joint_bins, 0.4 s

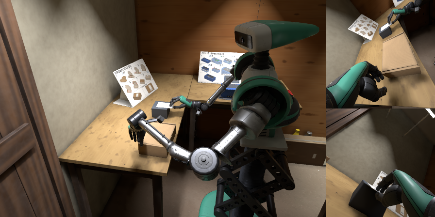R joints 30 72 -77 102 -82 -60 149, 504 -324 878, 88 7 -48, 48 4 88, 3, tips 15 37 124, 21 55 126, 4 56 125, -13 53 122, -28 53 109. L joints 47 46 -39 93 80 -71 -36, 526 184 926, 1 0 -100, -45 89 0, 21, tips 15 -29 124, 21 -65 125, 4 -65 126, -12 -66 122, -28 -67 110. Torso joints 290. Base. Camera 160 996 1572, 26 -85 -46, -96 -29 -1

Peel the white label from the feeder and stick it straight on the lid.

133 137 134 141 138 137 121 0 131 156 115 126 116 121 129 121 125 129 124 125 128 128 128 128 128 128 128 128 128 128 54 128 128 128 128 128 128 128 128 128 128 128 128 128 128 128 128 128 128 128
